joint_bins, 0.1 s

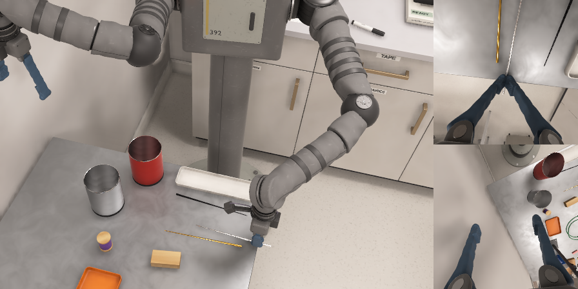R joints 100 -10 69 93 20 146 57, 446 -509 390, 0 0 -100, 37 93 0, 124. L joints 75 24 -94 72 -127 91 -78, 610 137 14, 1 -1 -100, -98 18 -1, 0. Camera 1302 54 1267, -64 -4 -77, -11 99 3

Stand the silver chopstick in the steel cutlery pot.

128 128 128 128 128 128 128 255 128 128 128 128 128 128 128 23
